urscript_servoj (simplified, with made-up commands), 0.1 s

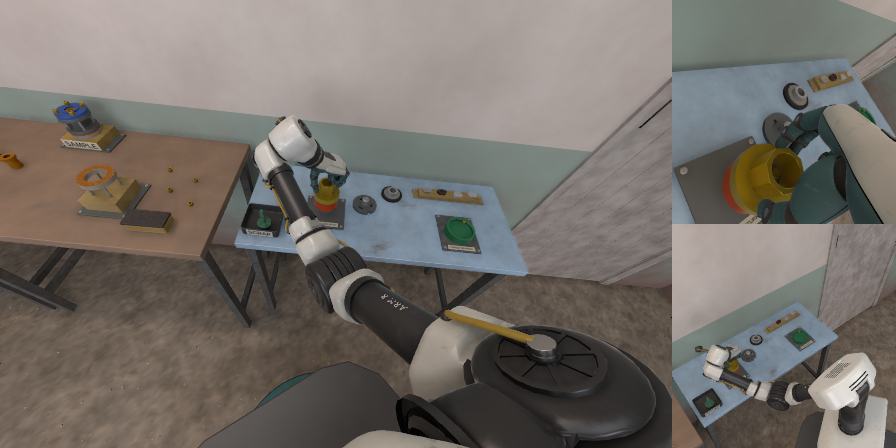R joints 50 -1 66 -39 -104 79, 597 -324 126, -1 1 -100, 1 -100 -1, 53, tips 15 13 124, 24 81 126, 6 81 125, -10 40 60, -22 40 54. Torso joints 218. Base. Head -30 45. Camera 138 -43 655, 49 -35 -80, -49 -87 8
servoj([0.8792, -0.0234, 1.1532, -0.6841, -1.8157, 1.3808])
rq_move(114)
set_thumb([0.015, 0.013, 0.124])
set_index([0.024, 0.081, 0.126])
set_middle([0.006, 0.081, 0.125])
set_ring([-0.010, 0.040, 0.060])
set_little([-0.022, 0.040, 0.054])
set_torso([0.218])
set_base([0.000, 0.000, 0.0000])
set_head([-0.5247, 0.7866])

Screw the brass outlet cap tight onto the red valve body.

servoj([0.7477, 0.0081, 1.4031, -0.5640, -1.6560, 0.9603])
rq_move(115)
set_index([0.024, 0.080, 0.126])
set_ring([-0.010, 0.041, 0.062])
set_little([-0.022, 0.040, 0.057])
set_base([0.000, 0.000, 0.0004])
